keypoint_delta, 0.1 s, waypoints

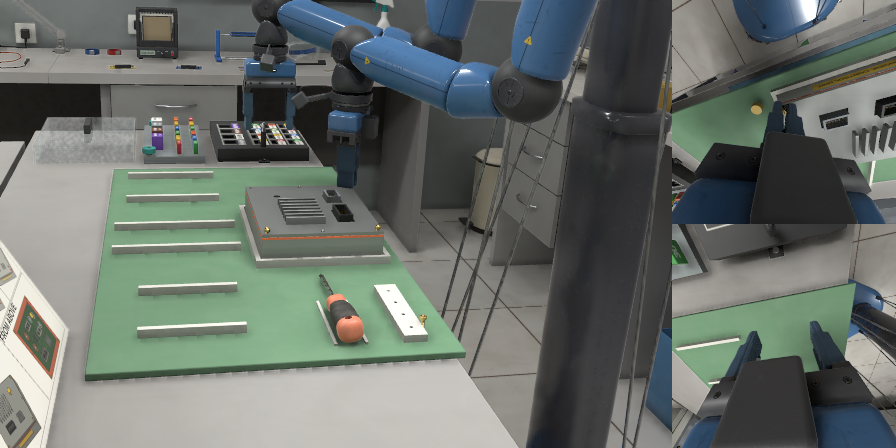R -115 373 1612, 0 100 0, 98 0 20, 71. L 39 411 1375, 0 100 0, -31 0 -95, 8. Base. Camera 1342, 2 34 94, 100 -5 0

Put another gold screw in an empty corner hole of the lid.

R500499500500501500500501500 L500499500496499489503500511 B501500500
